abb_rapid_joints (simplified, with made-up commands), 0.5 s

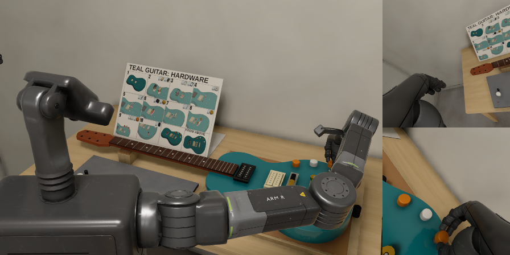R joints 71 80 -53 54 96 -64 -29, 472 -692 88, 0 -1 -100, 100 -3 0, 17, tips 15 31 124, 24 63 125, 6 62 125, -10 43 55, -22 42 50. L joints 139 51 -68 94 96 -115 45, 389 268 460, 1 -1 -100, -100 0 -1, 96, tips 15 12 123, 21 -106 124, 4 -106 125, -13 -107 122, -28 -104 102. Torso joints 225. Base. Camera -529 -263 817, 86 2 -51, 1 -100 -2
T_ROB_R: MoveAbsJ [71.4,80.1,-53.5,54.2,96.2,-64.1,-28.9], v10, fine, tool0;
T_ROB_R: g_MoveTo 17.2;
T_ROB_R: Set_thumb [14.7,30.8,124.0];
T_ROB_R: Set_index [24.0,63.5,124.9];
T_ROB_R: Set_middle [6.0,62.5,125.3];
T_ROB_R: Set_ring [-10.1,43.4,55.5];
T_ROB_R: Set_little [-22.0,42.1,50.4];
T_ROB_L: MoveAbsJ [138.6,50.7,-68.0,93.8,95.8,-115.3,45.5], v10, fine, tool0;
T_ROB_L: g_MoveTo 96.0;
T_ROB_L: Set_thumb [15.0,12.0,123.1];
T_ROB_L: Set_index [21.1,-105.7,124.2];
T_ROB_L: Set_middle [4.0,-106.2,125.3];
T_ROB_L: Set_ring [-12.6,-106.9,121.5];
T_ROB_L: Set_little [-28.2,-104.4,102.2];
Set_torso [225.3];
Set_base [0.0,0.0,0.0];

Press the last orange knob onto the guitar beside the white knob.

T_ROB_R: MoveAbsJ [69.3,80.7,-53.9,55.1,97.3,-61.7,-29.1], v30, fine, tool0;
T_ROB_R: g_MoveTo 2.6;
T_ROB_R: Set_thumb [15.3,43.7,120.0];
T_ROB_R: Set_index [22.8,57.6,123.2];
T_ROB_R: Set_middle [6.0,55.6,122.3];
T_ROB_R: Set_ring [-10.3,43.7,55.3];
T_ROB_R: Set_little [-21.4,41.6,50.9];
Set_base [-0.1,0.0,0.0];
